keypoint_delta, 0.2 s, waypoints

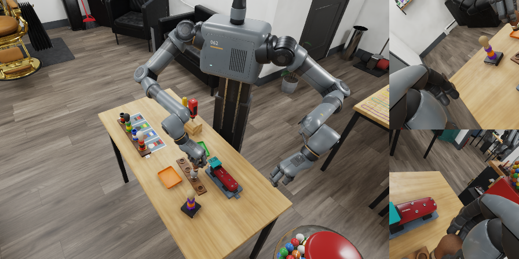R 19 864 692, 1 100 0, 89 -1 -46, 29, tips 16 24 123, 26 69 125, 6 70 124, -13 41 57. L 348 776 543, 0 100 0, 91 0 42, 58, tips 17 -10 124, 27 -84 125, 6 -85 125, -13 -40 66. Base. Camera 1064, 1 69 72, 100 -1 0

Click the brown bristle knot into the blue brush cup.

R420460570520500502480500498t507546478i498474491m500476489r500500500 L499500500504499503496500498t500500500i500500500m500499500r500500499 B500500499
